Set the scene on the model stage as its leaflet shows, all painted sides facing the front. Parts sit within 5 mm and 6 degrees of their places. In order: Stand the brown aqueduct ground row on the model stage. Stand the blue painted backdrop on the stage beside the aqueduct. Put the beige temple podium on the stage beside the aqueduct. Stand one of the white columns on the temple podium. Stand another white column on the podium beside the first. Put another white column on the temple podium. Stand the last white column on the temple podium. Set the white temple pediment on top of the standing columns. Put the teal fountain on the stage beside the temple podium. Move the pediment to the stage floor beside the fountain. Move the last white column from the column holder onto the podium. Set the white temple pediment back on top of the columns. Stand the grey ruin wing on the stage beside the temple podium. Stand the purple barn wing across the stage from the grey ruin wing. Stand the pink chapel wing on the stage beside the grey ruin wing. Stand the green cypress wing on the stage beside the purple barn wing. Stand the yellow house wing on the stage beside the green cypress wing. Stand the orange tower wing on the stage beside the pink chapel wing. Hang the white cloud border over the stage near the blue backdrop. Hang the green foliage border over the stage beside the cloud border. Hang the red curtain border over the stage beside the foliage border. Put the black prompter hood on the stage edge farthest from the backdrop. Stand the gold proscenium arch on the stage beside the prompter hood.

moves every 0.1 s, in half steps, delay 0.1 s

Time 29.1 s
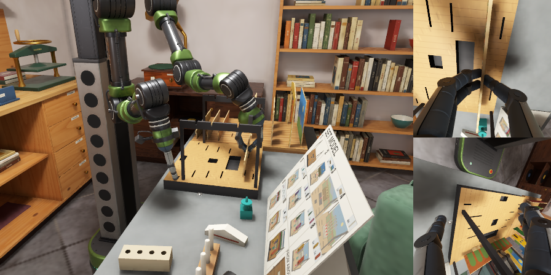C522 R476609473512583555482447583126t500425646i512574647m488574647e425585526 L541614501494600502598506480000t500508645i512493645m488493645e482560578

L497492504
L499488504
L499486504
L499490504500500502500
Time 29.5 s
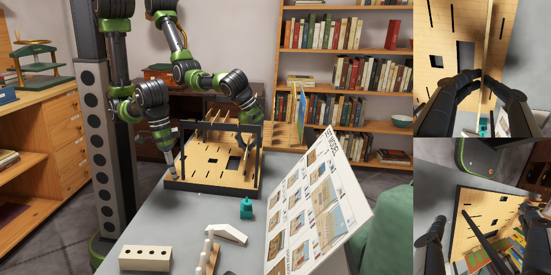C522 R476609473512583555482447583126t500425646i512574647m488574647e425585526 L541612501494600502598506480000t500508645i512493645m488493645e482560578

hold
hold
hold
Lt500475486i500522487
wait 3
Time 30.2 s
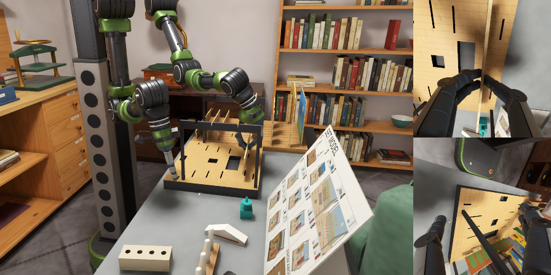C522 R476609473512583555482447583126t500425646i512574647m488574647e425585526 L541612501493600502598507480000t500508645i512493645m488493645e482560578

L498500500
L498502500
L498504500
L500504502
L500504502
hold
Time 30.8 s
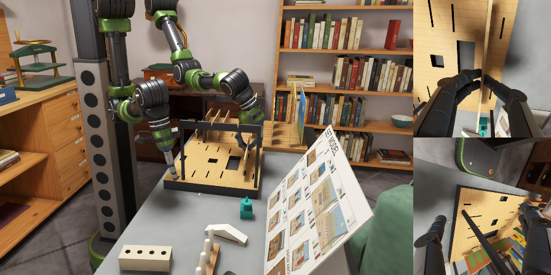C522 R476609473512583555482447583126t500425646i512574647m488574647e425585526 L541613501493600502598507480000t500508645i512493645m488493645e482560578

L498502502
hold
L498502502
L500504502
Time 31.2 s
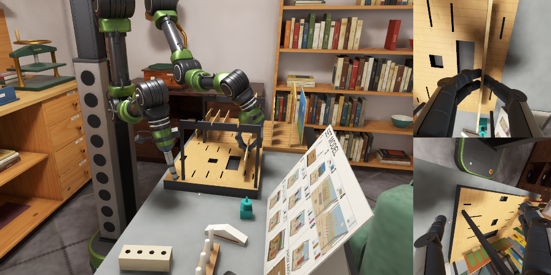C522 R476609473512583555482447583126t500425646i512574647m488574647e425585526 L541613501493600502598507480000t500508645i512493645m488493645e482560578

L500508502
L499512504
L498498502
L497498504
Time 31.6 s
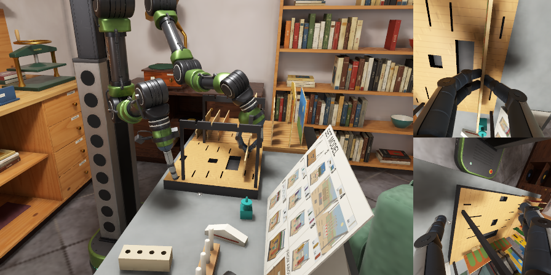C522 R476609473512583555482447583126t500425646i512574647m488574647e425585526 L541614501494600501598506480000t500508645i512493645m488493645e483560577

hold
hold
hold
hold
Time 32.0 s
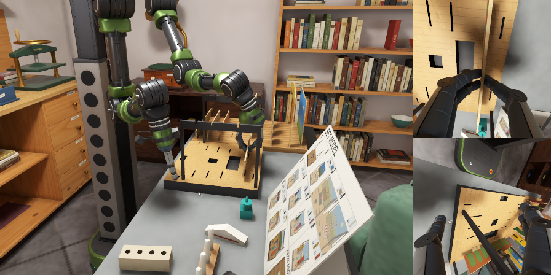C522 R476609473512583555482447583126t500425646i512574647m488574647e425585526 L541614501493600502598507480000t500508645i512493645m488493645e482560578

L497492504
L497486504
L497486504498502500500
L495490507
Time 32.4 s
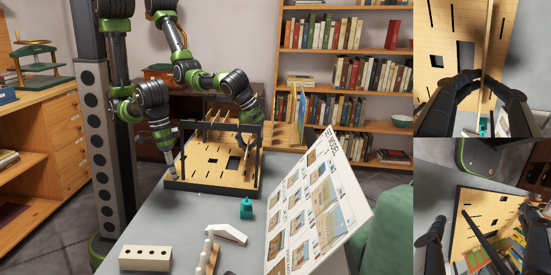C522 R476609473512583555482447583126t500425646i512574647m488574647e425585526 L541612501494600501598507479000t500508645i512493645m488493645e482560578

hold
hold
hold
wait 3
L498500502502498500500
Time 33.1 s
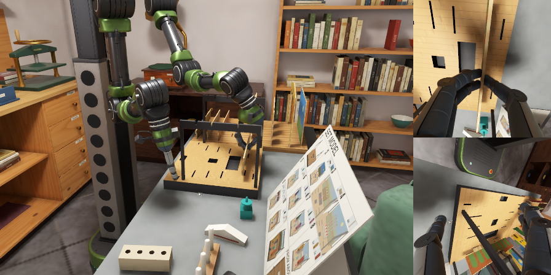C522 R476609473512583555482447583126t500425646i512574647m488574647e425585526 L540612501493600501597507479000t500508645i512493645m488493645e482561579

L498502502
L498504502
L500504502i500521489m500522488
L500502502
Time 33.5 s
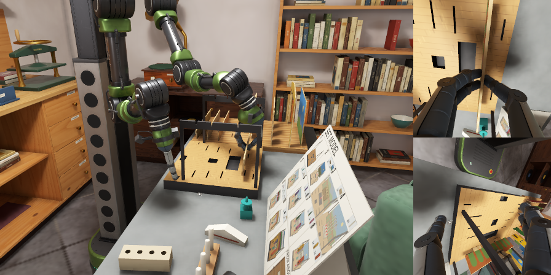C522 R476609473512583555482447583126t500425646i512574647m488574647e425585526 L540613501493600502598507480000t500508645i512493645m488493645e482560578

L500502502
hold
L498502502
L498502502
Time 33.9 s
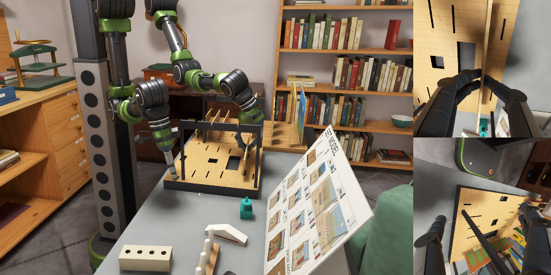C522 R476609473512583555482447583126t500425646i512574647m488574647e425585526 L540613501493600502598507480000t500508645i512493645m488493645e482560578

L498504502
L497508504
L497512504
L498498502
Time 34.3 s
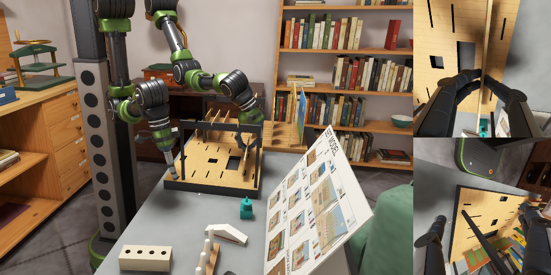C522 R476609473512583555482447583126t500425646i512574647m488574647e425585526 L540614501494600502598507480000t500507645i512493645m488493645e482560578

hold
hold
L500498502
hold
